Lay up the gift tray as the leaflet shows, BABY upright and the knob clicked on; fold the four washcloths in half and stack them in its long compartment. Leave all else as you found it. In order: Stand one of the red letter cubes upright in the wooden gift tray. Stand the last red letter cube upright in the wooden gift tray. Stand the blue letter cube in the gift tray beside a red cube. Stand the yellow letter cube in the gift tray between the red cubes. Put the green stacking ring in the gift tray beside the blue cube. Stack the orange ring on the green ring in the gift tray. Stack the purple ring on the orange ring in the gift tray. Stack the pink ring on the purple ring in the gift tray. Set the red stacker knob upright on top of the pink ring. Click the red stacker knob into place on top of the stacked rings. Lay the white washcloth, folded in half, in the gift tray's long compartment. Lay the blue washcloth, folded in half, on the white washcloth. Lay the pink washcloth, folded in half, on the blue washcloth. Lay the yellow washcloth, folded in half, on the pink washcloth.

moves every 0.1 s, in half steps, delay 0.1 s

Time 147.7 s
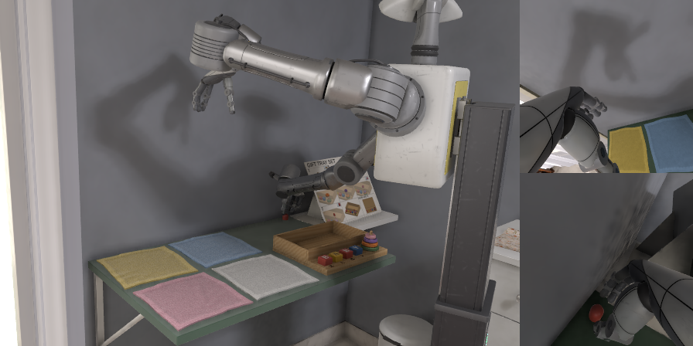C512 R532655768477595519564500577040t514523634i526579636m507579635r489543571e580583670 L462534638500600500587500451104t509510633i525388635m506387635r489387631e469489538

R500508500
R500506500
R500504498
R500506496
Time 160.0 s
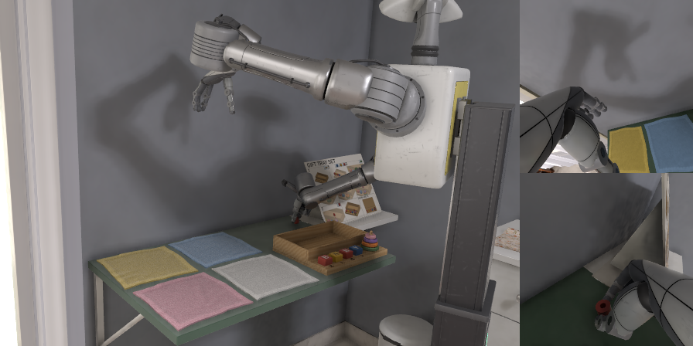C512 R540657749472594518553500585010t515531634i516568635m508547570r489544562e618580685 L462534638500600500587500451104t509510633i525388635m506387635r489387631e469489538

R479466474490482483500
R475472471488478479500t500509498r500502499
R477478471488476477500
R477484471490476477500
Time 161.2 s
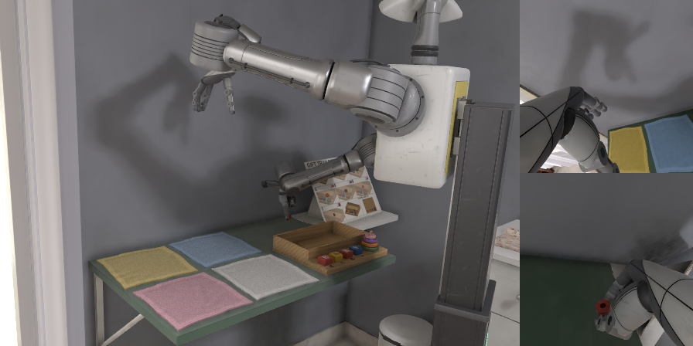C512 R529650734516599499509500600010t515531634i516568635m507548568r489547560e603571690 L462534638500600500587500451104t509510633i525388635m506387635r489387631e469489538

R482500478499476476500
R482498478500476478500
R482502478502476478500
R482502478505476476500
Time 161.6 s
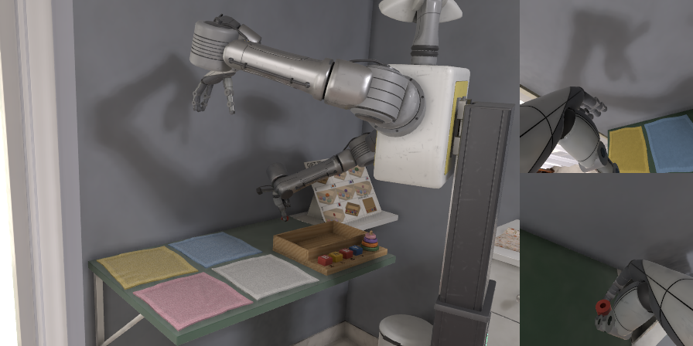C512 R526650730530595502494500600010t515531634i516568635m507548568r489547560e596571689 L462534638500600500587500451104t509510633i525388635m506387635r489387631e469489538

R482504478505476476500t500509498
R482504478505476476500t500509498
R482506476505474476500t500509498
R482508476506474479500t500509498e460500482
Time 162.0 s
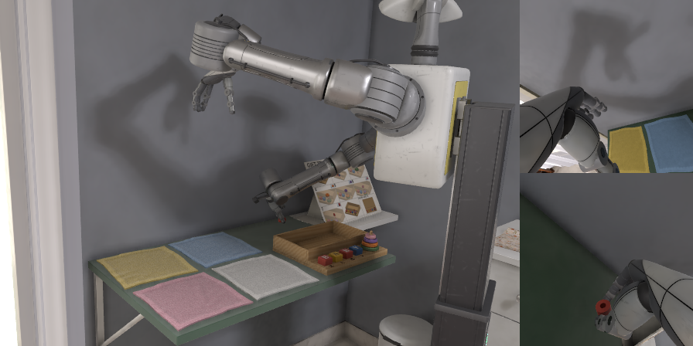C512 R522652726547588512474500597010t515531634i516568635m507548568r489547560e589571686 L462534638500600500587500451104t509510633i525388635m506387635r489387631e469489538

R484510476508476479500t500509498
R486514478510478479500t500509498
R486518478510478481500t500509498
R488522483508480485500t500509498
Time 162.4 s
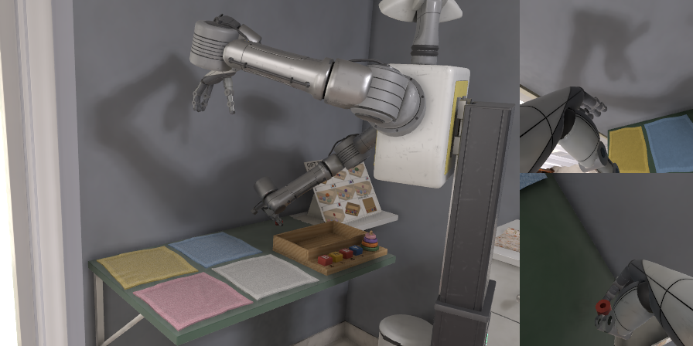C512 R519654722556578526458500591010t515531634i516568635m507548568r489547560e582572682 L462534638500600500587500451104t509510633i525388635m506387635r489387631e469489538

R492526485505484488500t500509498
R495522489505490492500t500509498
R499518494t500509498
R500510496t500509498
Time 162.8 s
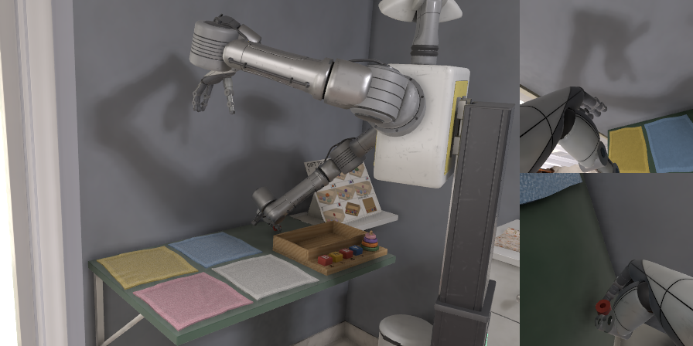C512 R517659721559573534450500586010t515531634i516568635m507548568r489547560e578575677 L462534638500600500587500451104t509510633i525388635m506387635r489387631e469489538

Rt500509498
Rt500509498
Rt500509498
Rt500509498
R502498498t500509498
R502500498t500509498
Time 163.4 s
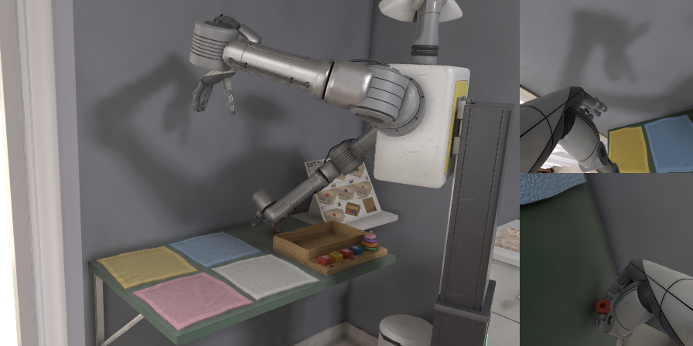C512 R517660721559573535450500586010t515531634i516568635m507548568r489547560e577576676 L462534638500600500587500451104t509510633i525388635m506387635r489387631e469489538

R502502496t500509498
R500502496t500509498
R500502496t500509498
Rt500509497
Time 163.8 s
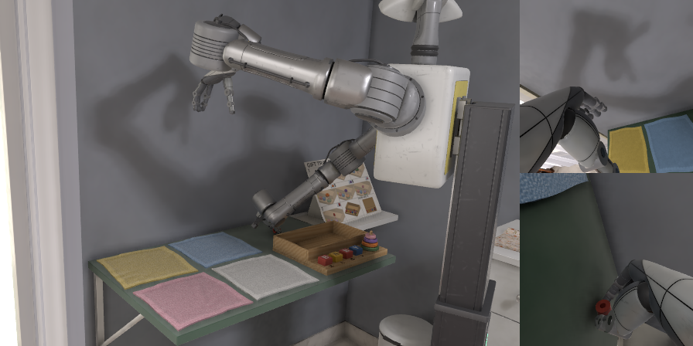C512 R517661721559573535450500586010t515531634i516568635m507548568r489547560e577576675 L462534638500600500587500451104t509510633i525388635m506387635r489387631e469489538

R502502498t500509497
R502502498t500509498
Rt500509498
Rt500509498
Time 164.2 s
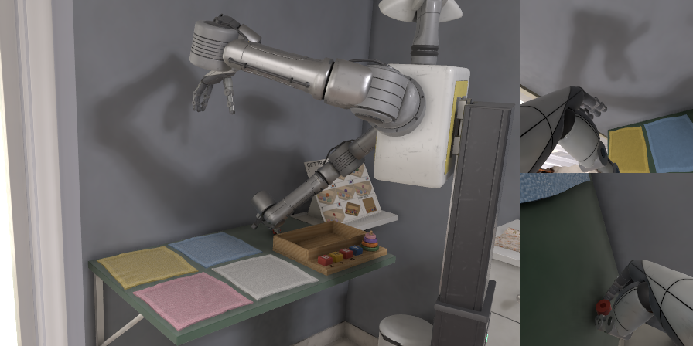C512 R517662721559573534450500586010t515532634i516568635m507548568r489547560e576577675 L462534638500600500587500451104t509510633i525388635m506387635r489387631e469489538

Rt500509498
Rt500509498
Rt500508498i501492498
Rt500504499i501497499
Rt500499500i500501500
hold
Rt500499500
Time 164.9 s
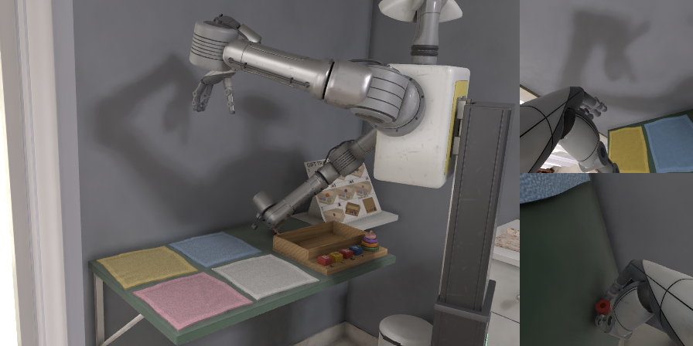C512 R517662721559573535450500586011t515531634i517569635m507548568r489547560e576577675 L462534638500600500587500451104t509510633i525388635m506387635r489387631e469489538

Rt500499500i500501500
Rt500498500i500502500
Rt499495500i500507500m500500502r500499502
Ri499506500m500499505r500498506
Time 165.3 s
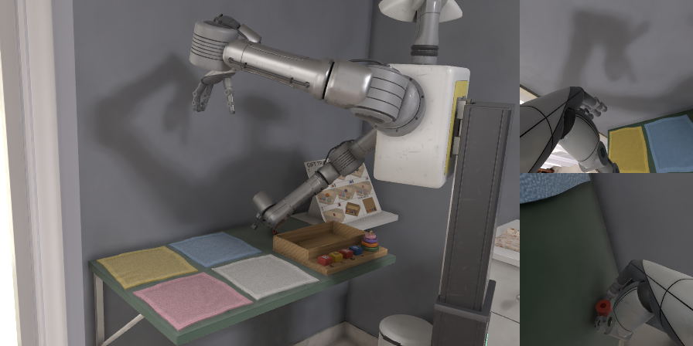C512 R517662721559573535450500586014t515529634i517571635m507548568r489547560e576577675 L462534638500600500587500451104t509510633i525388635m506387635r489387631e469489538

Ri500504500m500500506r500497507
Rt500499500m500500507r500498507
Rr500499505
Rr500499504
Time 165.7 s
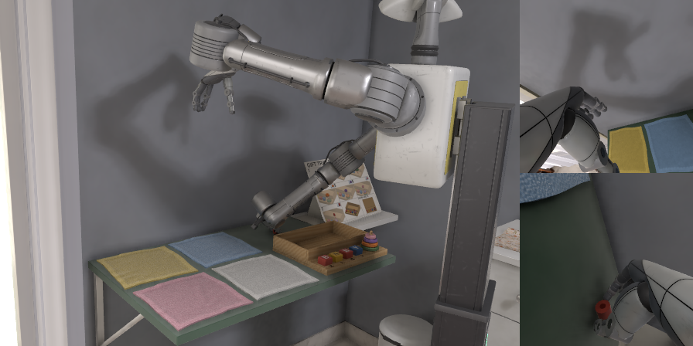C512 R517662721559573535450500586021t514525634i516577636m507548574r489544567e576577675 L462534638500600500587500451104t509510633i525388635m506387635r489387631e469489538

Rm500500502
Rm500500502
Rm500500502
R502496498500500502500m500500502
R502496498497500506500
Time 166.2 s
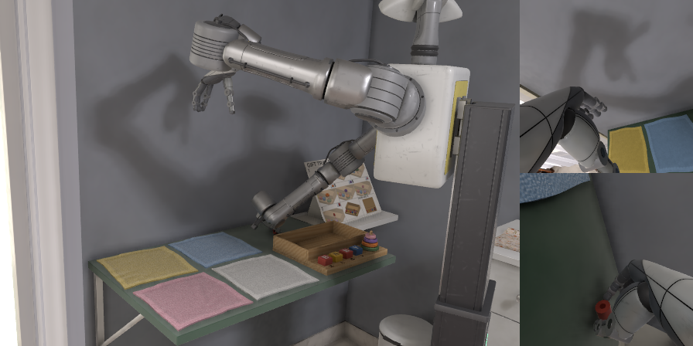C512 R517662721559573535450500586021t514525634i517577636m507547578r489543571e576577675 L462534638500600500587500451104t509510633i525388635m506387635r489387631e469489538

R504496498495500510500
R506494499493500513500m500500501
R506492501490502517500
R504492500488502521500
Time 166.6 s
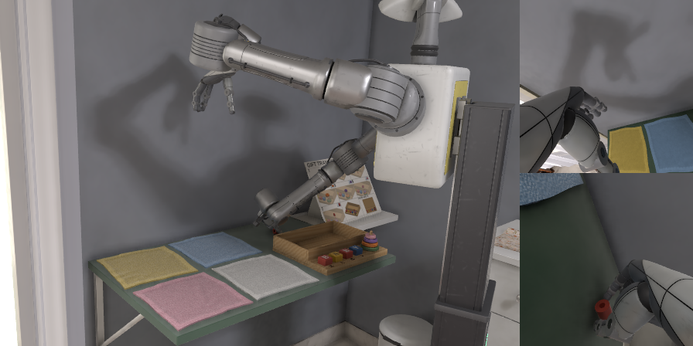C512 R518662721554578531450500586021t514525634i517577636m507547580r489543571e580576678 L462534638500600500587500451104t509510633i525388635m506387635r489387631e469489538

R506492501485502525500
R508492499485500525500e541486530
R506492499485500525500
R506492499485502525500
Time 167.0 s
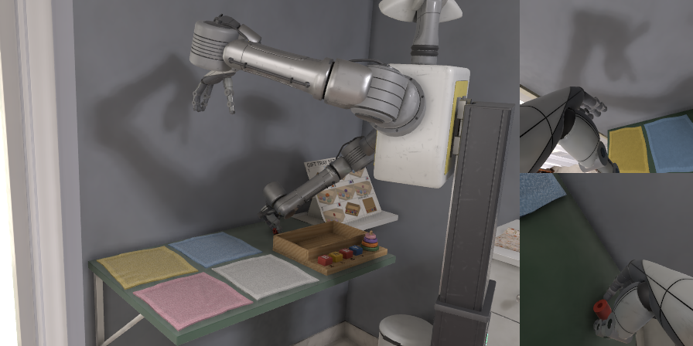C512 R518661721540589523450500587021t514525634i517577636m507547580r489543571e589574684 L462534638500600500587500451104t509510633i525388635m506387635r489387631e469489538

R506492501485502525500
R506492501487500525500
R508496501487500525500
R508496501487500525500
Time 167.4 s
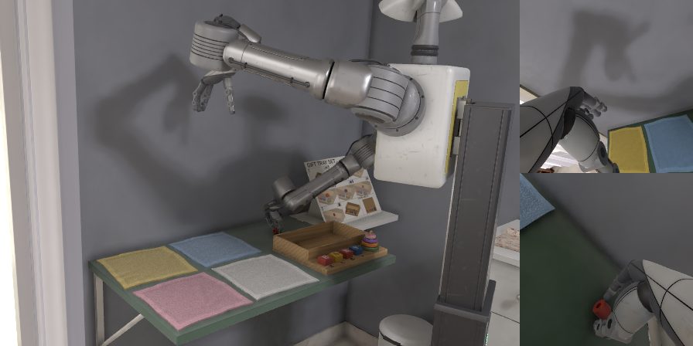C512 R518661720524596514451500587021t514525634i517577636m507547580r489543571e598572688 L462534638500600500587500451104t509510633i525388635m506387635r489387631e469489538

R506496501485500525500
R506496501485500525500
R506496501487500525500
R508498501487500525500
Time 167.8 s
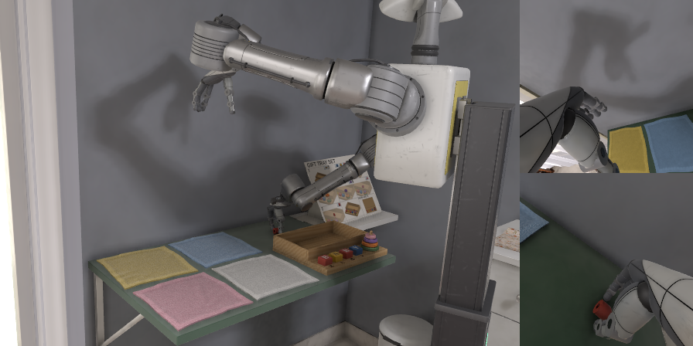C512 R519661721507600504451500587021t514525634i517577636m507547580r489543571e608571691 L462534638500600500587500451104t509510633i525388635m506387635r489387631e469489538

R506498501487500525500
R506496501485500525500e532500503
R506498499485500525500
R508498501487500525500
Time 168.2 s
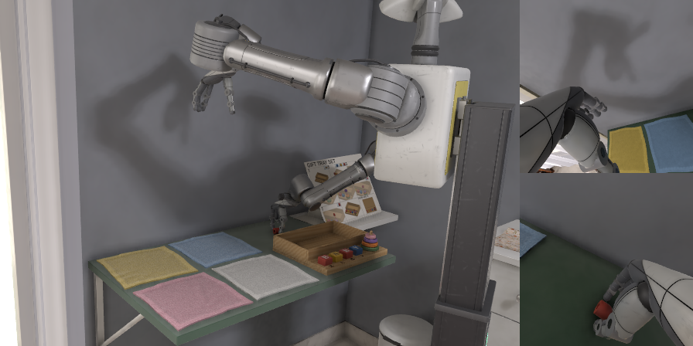C512 R519660721490599494451500587021t514525634i517577636m507547580r489543571e616572691 L462534638500600500587500451104t509510633i525388635m506387635r489387631e469489538

R508500501487500525500
R506500501487500525500
R506498501485500525500
R506500499485500527500
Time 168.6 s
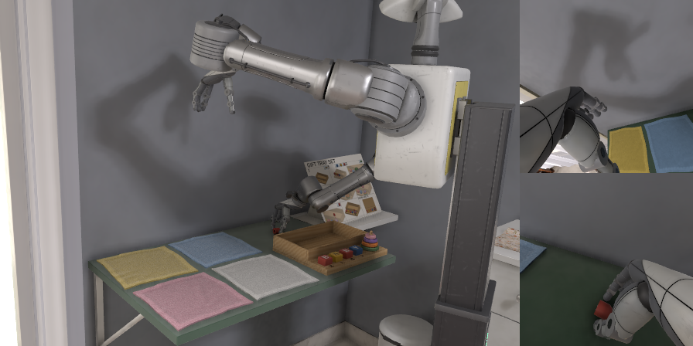C512 R519661721476596486451500587021t514525634i517577636m507547580r489543571e623574690 L462534638500600500587500451104t509510633i525388635m506387635r489387631e469489538

R506500501487502527500
R506502499487500525500
R506502501488500523500
R506502501488500523500
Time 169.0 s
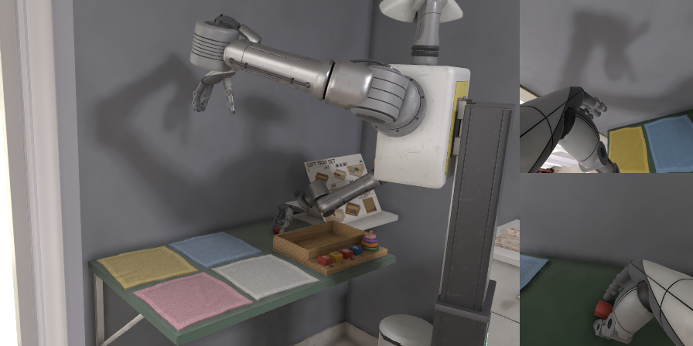C512 R520661721458587476451500587021t514525634i517577636m507547580r489543571e629578686 L462534638500600500587500451104t509510633i525388635m506387635r489387631e469489538

R504502498490502521500
R504500498492502517500
R502500498495500514500
R502498498495500510500
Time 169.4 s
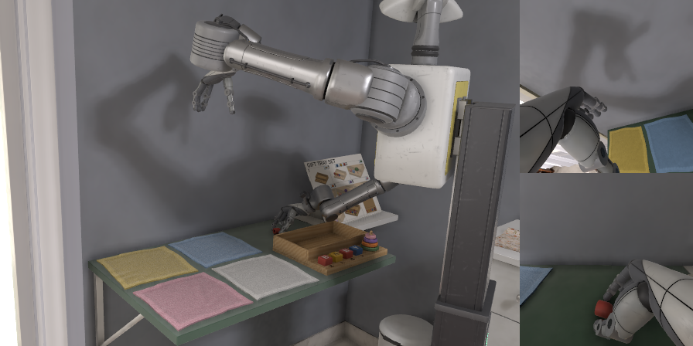C512 R520661721447579470451500587021t514525634i517577636m507547580r489543571e631583681 L462534638500600500587500451104t509510633i525388635m506387635r489387631e469489538

R502500498
R500498498
hold
hold
R498498498
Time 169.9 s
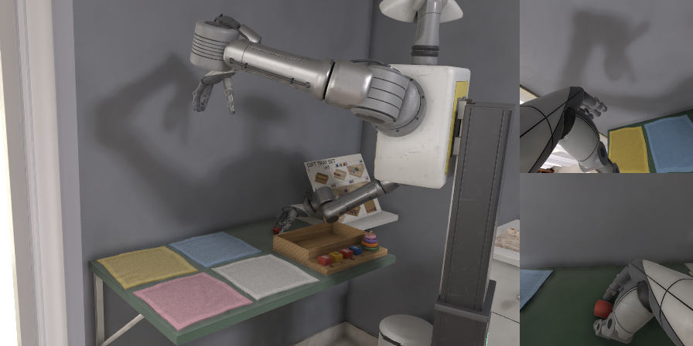C512 R520662721444577468451500587021t514525634i517577636m507547580r489543571e631584680 L462534638500600500587500451104t509510633i525388635m506387635r489387631e469489538

R496498498
hold
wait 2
Rt501504500i500496500
Rt501505500i500495500
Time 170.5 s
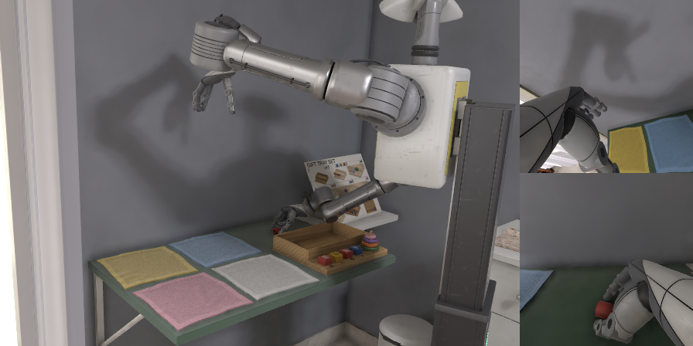C512 R519662721444577468451500587021t514525634i517577636m507547580r489543571e631585680 L462534638500600500587500451104t509510633i525388635m506387635r489387631e469489538

Rt501505500i500495500
Rt501504500i500495500
Rt501504500i500495500
Ri500494500
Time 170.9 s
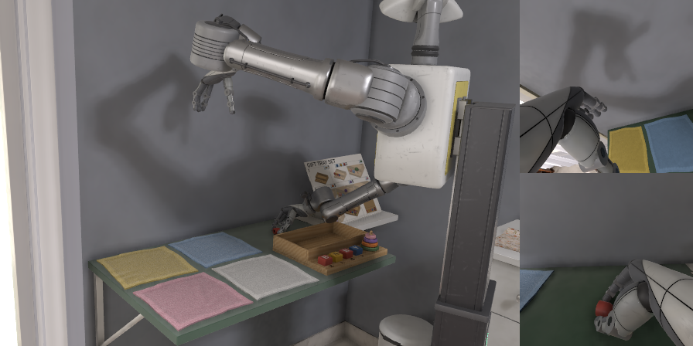C512 R519662721444577468451500587013t515530634i517572636m507547580r489543571e631585680 L462534638500600500587500451104t509510633i525388635m506387635r489387631e469489538

Rt500501499i500497499
Rt500505499i500493498m500500498r500501499
Rt501510497i501490497m500500496r500500497
Rt501511497i501491497
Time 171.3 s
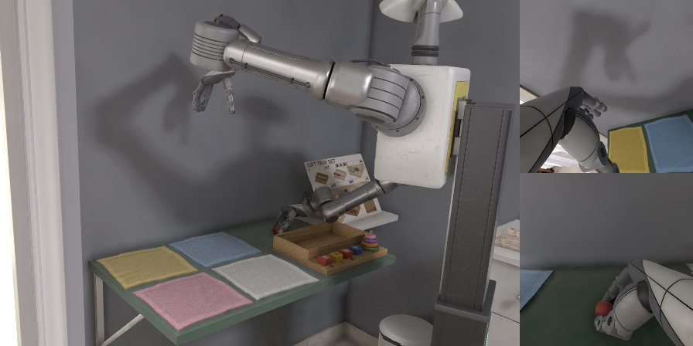C512 R519662721444577468451500587011t515530634i517569636m507547580r489543571e631585680 L462534638500600500587500451104t509510633i525388635m506387635r489387631e469489538

Rt501512497m500500497r500500497
Rt501511497i502491497m500500497r500500497
Rt500510498m500500497r500500497
Rt500510498i501491498m500500497r500501497
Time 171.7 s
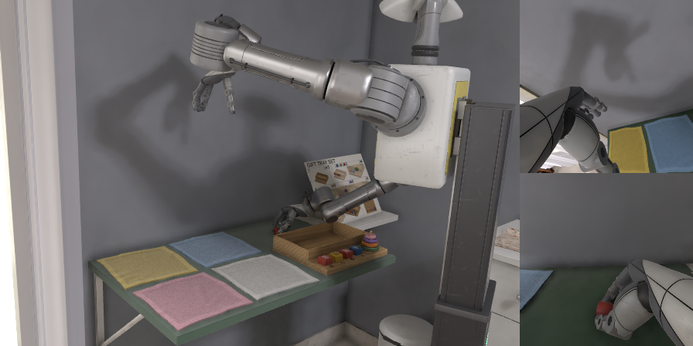C512 R519662721444577468451500587009t516532634i517568635m507548576r489543567e631585680 L462534638500600500587500451104t509510633i525388635m506387635r489387631e469489538

Rt501510498m500500497r500501497
R500492498t501510498m500500497r500501497
R500482498502500498500t500510497m500500497r500501497
R502466496505500494500t500510497m500500497
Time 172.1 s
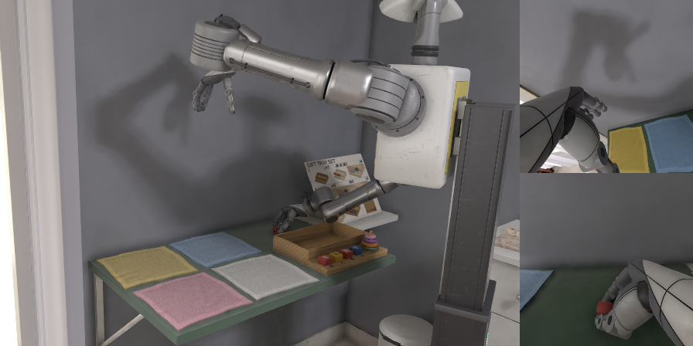C512 R519661721444577468451500587009t516532634i516568635m507548572r489544563e631584680 L462534638500600500587500451104t509510633i525388635m506387635r489387631e469489538

R505452492505500492500t500510497m500501497r500501498
R507440491507498487500t500509498r500502499e515440548
R512432485510496481500t500509498i502490497e514420560
R518432484512496477500t500509498e510412559
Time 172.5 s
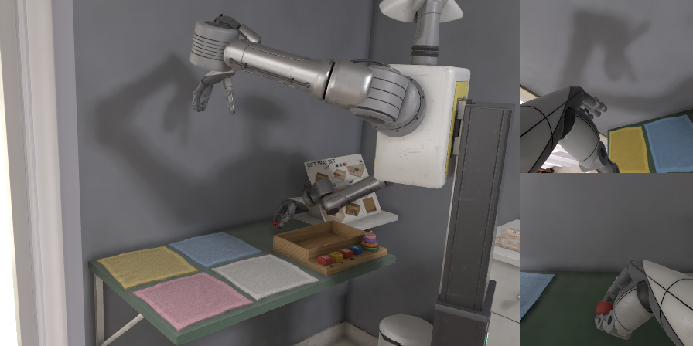C512 R520653721449581471451500587010t516533634i516568635m507549568r489546560e635578685 L462534638500600500587500451104t509510633i525388635m506387635r489387631e469489538

R522438478515496475500t500510497
R527450477515494473500t500510497
R527460475515494473500t500510497
R529466475515494473500t500510498
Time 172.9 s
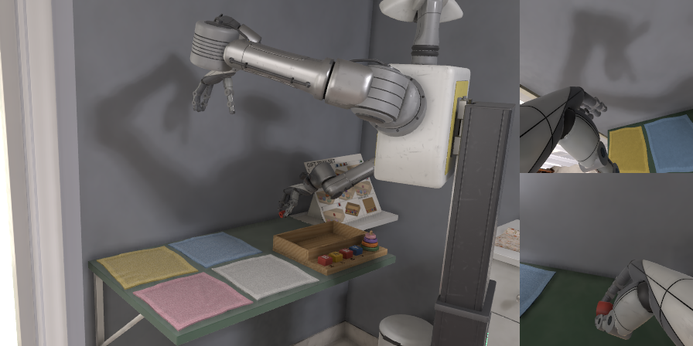C512 R525642718463591479449499586010t516532634i517568635m507549568r489547560e638562695 L462534638500600500587500451104t509510633i525388635m506387635r489387631e469489538

R531472473515494475500t500510498
R533476473515492475500t500510498
R537480472515492473500t500510497
R540480468515490475500t500510497e492466515
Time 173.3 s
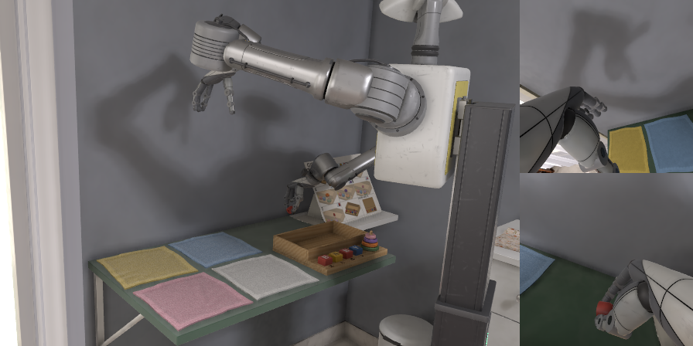C512 R531637714478597487446499584010t515532634i517568635m507549568r489547560e638553699 L462534638500600500587500451104t509510633i525388635m506387635r489387631e469489538

R542482468515490475500t500510497
R544484468515490475500t500510498
R546486467516488478500t500510498
R548488465516486478500t500510498
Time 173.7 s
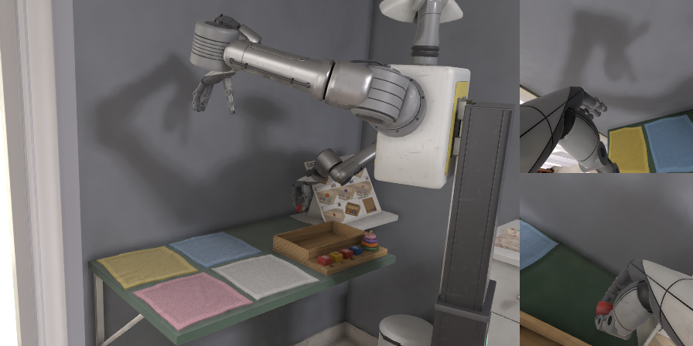C512 R540633709495600497441499581010t516532634i517568635m507549568r489547560e639547702 L462534638500600500587500451104t509510633i525388635m506387635r489387631e469489538

R550492463516486478500t500510497i501491498
R550492463516488480500t500510497
R554494461518486480500t500510497e504494500
R554494463518486480500t500510497
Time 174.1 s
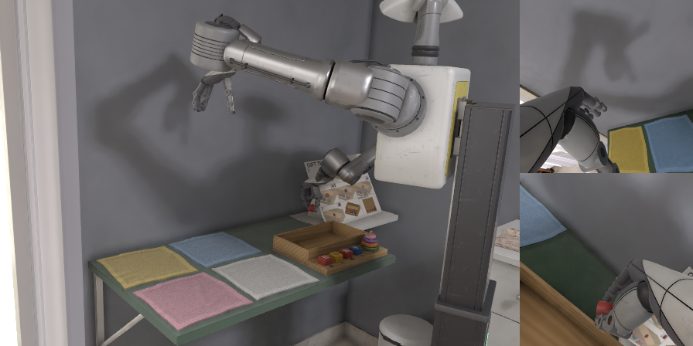C512 R552631701511599511433499574010t516532634i517568636m507549568r489547560e641545702 L462534638500600500587500451104t509510633i525388635m506387635r489387631e469489538

R554496463518486482500t500509498i501490497
R556498462518484482500t500509498
R559498460518484482500t500509498
R561498460520484484500t500510497
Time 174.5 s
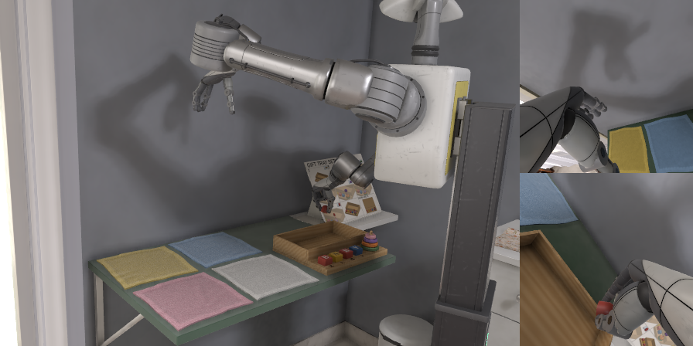C512 R563630695521594526425499567010t516532634i517568635m507549568r489547560e644544701 L462534638500600500587500451104t509510633i525388635m506387635r489387631e469489538

R559498460520484486500t500510497e511512493
R561500460520484484500t500510497e511512493
R560500462520484486500t500510497e513516489
R560502462520484486500t500510497e518522486
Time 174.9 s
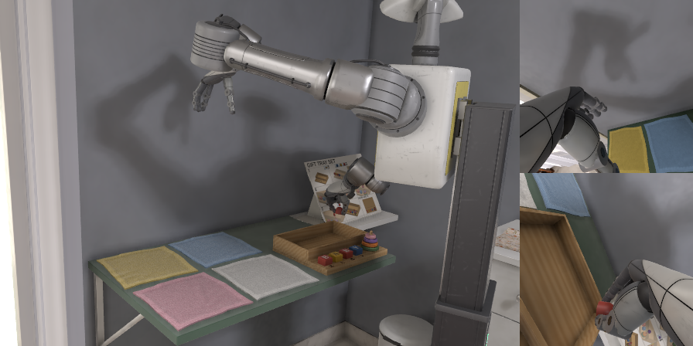C512 R576630688527587541418498557010t516532634i517568635m507549568r489547560e647546699 L462534638500600500587500451104t509510633i525388635m506387635r489387631e469489538

R563502460522484486500t500510498e518524486
R563504460521482488500t500510498e518524484
R562506462521482490500t500510498e522524482
R562512464519482492500t500510497e522522482
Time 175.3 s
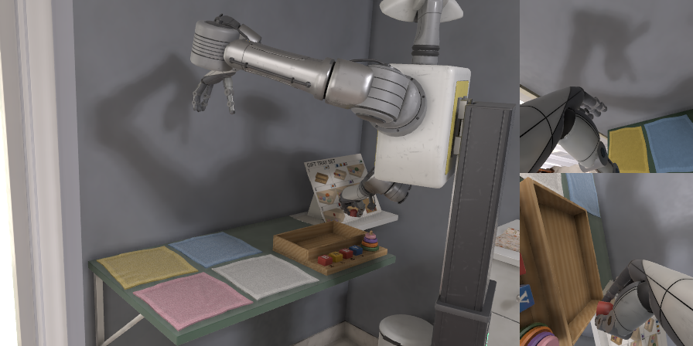C512 R588629681528577557411498546010t516532634i517568635m507549568r489547560e651551696 L462534638500600500587500451104t509510633i525388635m506387635r489387631e469489538

R560518468517482494500t500510497
R551526473515482496500t500510497
R539532478510486497500t500510497
R526532485506492497500t500510497
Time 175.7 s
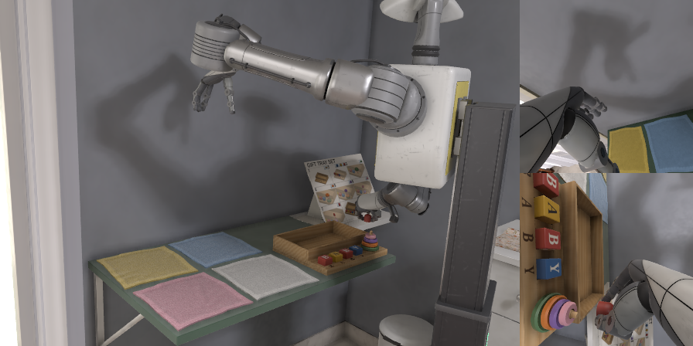C512 R600633676523569569406497534010t516532634i517568635m507549568r489547560e657555693 L462534638500600500587500451104t509510633i525388635m506387635r489387631e469489538

R513526491504496498500t500510498
R504518496t499510498
R502508496t499510498
Rt500510497
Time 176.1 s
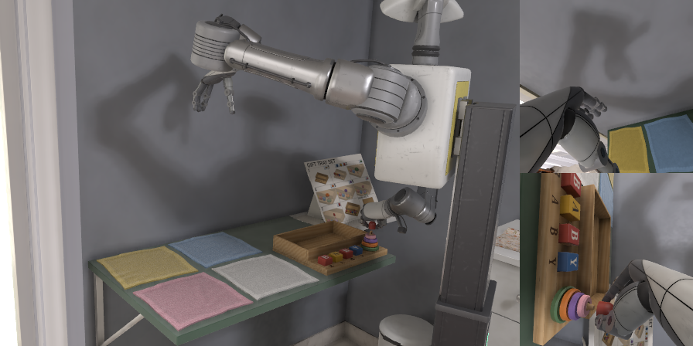C512 R603638674520566572405497530010t516532634i517568635m507549568r489547560e658558690 L462534638500600500587500451104t509510633i525388635m506387635r489387631e469489538

Rt499510497
Rt499510497
R500498500t499510497
R498500500t499510497
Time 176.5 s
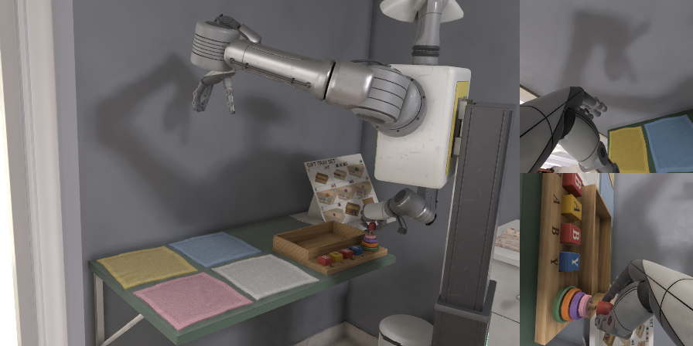C512 R603639674520566572405497530010t516532634i517568635m507549568r489547560e658558690 L462534638500600500587500451104t509510633i525388635m506387635r489387631e469489538

R498504502t499510497
R498504500t499510498
R500504500t499510498
R500504498t499510498
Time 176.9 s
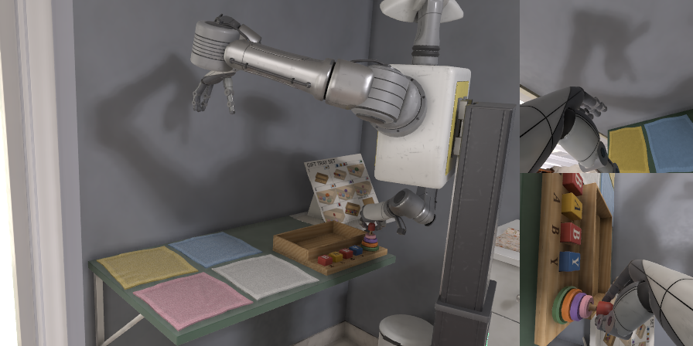C512 R603640674520566572405497530010t516532634i517568635m507549568r489547560e657559690 L462534638500600500587500451104t509510633i525388635m506387635r489387631e469489538

R500504498t499510497
Rt499510497
Rt499510497
Rt499510497
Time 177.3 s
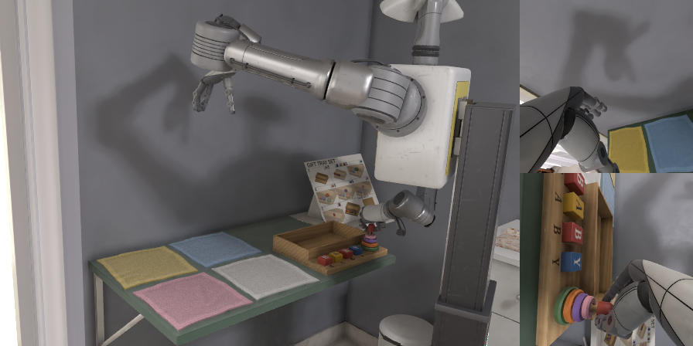C512 R603641675520566572405497530010t516532634i517568635m507549568r489547560e657559690 L462534638500600500587500451104t509510633i525388635m506387635r489387631e469489538

Rt499510497
Rt499510497
Rt499510497
R502500498t499510498
R502502498t499510498
Rt499510498
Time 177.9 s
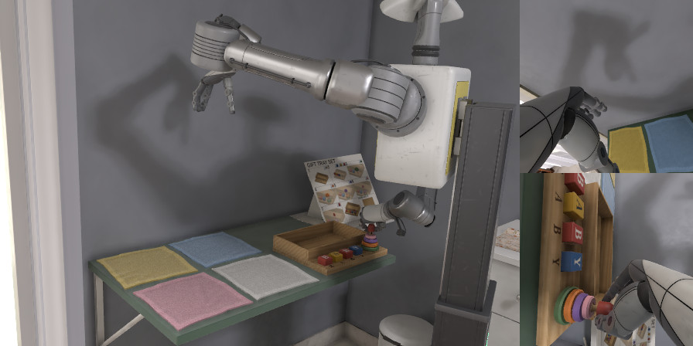C512 R603641675520566572405497530010t516532634i517568635m507549568r489547560e657559690 L462534638500600500587500451104t509510633i525388635m506387635r489387631e469489538

R500502496t499510497
R500502496t499510497
R500502496t499510497
R500502498t499510497
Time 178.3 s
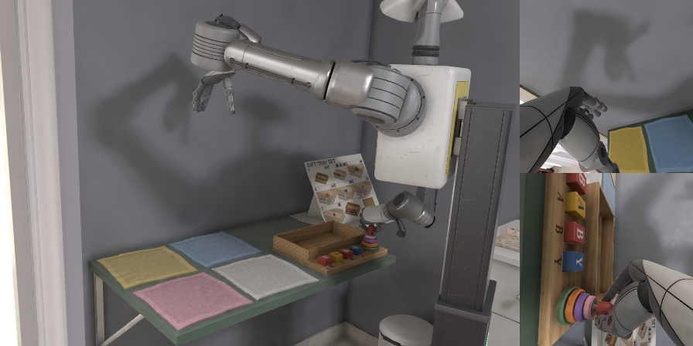C512 R603642675520566572405497530010t516532634i517568635m507549568r489547560e657560690 L462534638500600500587500451104t509510633i525388635m506387635r489387631e469489538

R500502498t499510497
Rt499510497
R500500496t499510497
R500502496t499510498
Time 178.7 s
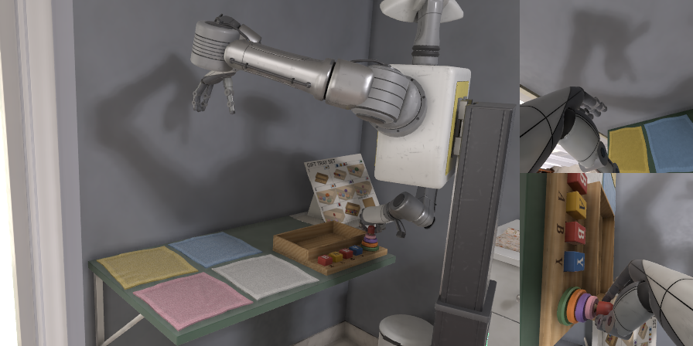C512 R603642675520566572405497530010t516532634i517568635m507549568r489547560e657560690 L462534638500600500587500451104t509510633i525388635m506387635r489387631e469489538

Rt499510498
R500502498t499510498e492500503
R502502498t499510497
R500502498t499510497
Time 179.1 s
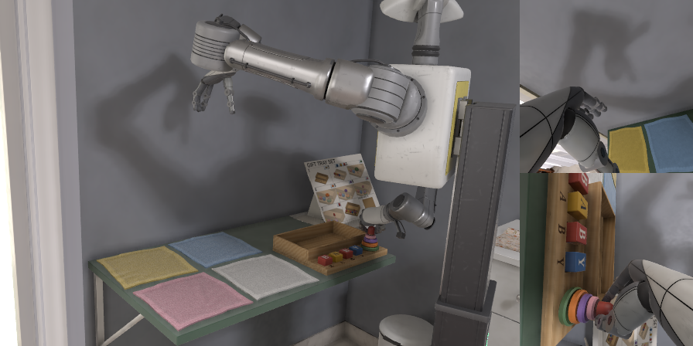C512 R603643675520566572405497530010t515532634i517567635m507549568r489547560e657560690 L462534638500600500587500451104t509510633i525388635m506387635r489387631e469489538

R502502496t499510497
Rt499510497
Rt499510497
Rt499510497
Rt499510498
Rt499510498
Rt500517495i503483495m500500501r500499501
